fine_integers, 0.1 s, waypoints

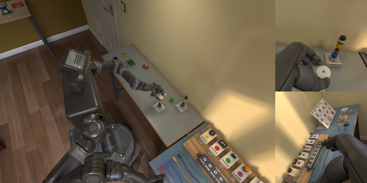R 205 -463 1321, 79 29 -54, 32 -95 -4, 96, tips 15 -12 123, 21 106 124, 4 106 125, -13 107 122, -28 104 102. L 485 -32 1010, 32 -67 -67, -90 -43 0, 15, tips 15 -26 124, 16 -67 125, 6 -46 63, -10 -43 56, -22 -42 51. Base. Camera 126 -534 1962, 19 53 -83, 94 -34 -1
20548,-46275,132076,-25695,-3901,-14005,9600,1494,-1204,12306,2112,10565,12424,394,10633,12532,-1255,10668,12163,-2816,10436,10223,48490,-3158,101046,21467,-13501,9497,1550,1521,-2598,12433,1565,-6741,12519,610,-4556,6271,-1001,-4268,5578,-2179,-4167,5071,0,0,0

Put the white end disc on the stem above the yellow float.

20613,-46310,132046,-25733,-3904,-13976,9600,1492,-1200,12307,2112,10562,12425,393,10631,12533,-1256,10666,12164,-2816,10434,10224,48621,-3283,100127,21466,-13498,9497,103,1632,-3712,12201,1717,-5670,12285,613,-4478,6353,-1014,-4296,5567,-2139,-4167,5064,7,-29,-1
